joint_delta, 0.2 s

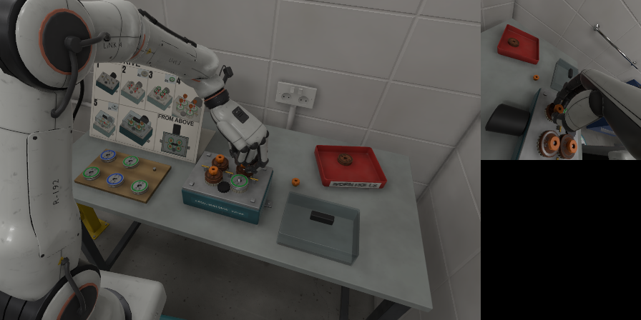R joints 11 18 106 -63 82 94, 533 -225 123, -1 0 -100, -34 -94 0, 18, tips 22 45 176, 33 84 178, 8 85 177, -14 60 80, -31 60 73. Torso joints 483. Base. Camera -69 -295 699, 72 10 -68, 18 -98 4

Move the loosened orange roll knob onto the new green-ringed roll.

R512418611492294420485t501511497i499495499m500496498r500502499l501499500 B500500500
